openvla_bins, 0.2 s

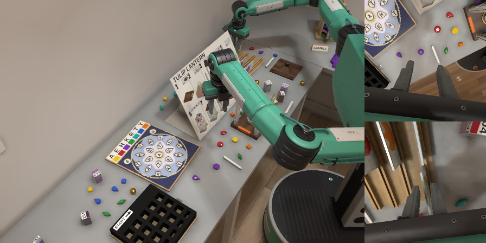R 278 -389 1886, 2 69 72, -78 -44 44, 19. L 127 -45 1295, 1 69 72, 97 -17 16, 40. Base. Camera 1176, -1 -68 -73

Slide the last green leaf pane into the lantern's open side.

128 128 128 128 128 128 0 128 128 128 128 128 128 93 128 128 128
